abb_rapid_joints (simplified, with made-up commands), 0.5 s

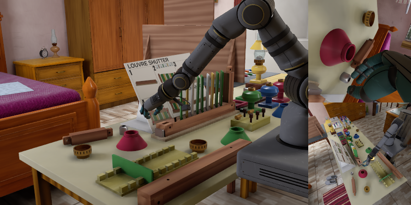R joints -47 29 -34 115 0 -9 -50, 565 95 116, 53 -53 -66, 59 79 -16, 13, tips 13 27 104, 21 52 105, 6 52 106. Torso joints 518. Base. Camera -262 1008 479, 64 -72 -25, -75 -66 -3
MoveAbsJ [-47.1,29.1,-33.9,115.1,0.5,-9.4,-50.0], v10, fine, tool0;
g_MoveTo 12.7;
Set_thumb [13.1,26.8,104.2];
Set_index [20.5,52.2,105.5];
Set_middle [5.9,52.0,105.6];
Set_torso [518.1];
Set_base [0.0,0.0,0.0];

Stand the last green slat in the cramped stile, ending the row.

MoveAbsJ [-10.9,31.0,11.2,97.6,-1.9,17.7,-54.7], v400, fine, tool0;
g_MoveTo 12.5;
Set_thumb [13.2,26.7,104.2];
Set_index [20.5,51.8,105.5];
Set_middle [5.9,51.9,105.7];
Set_base [-0.1,0.0,0.0];
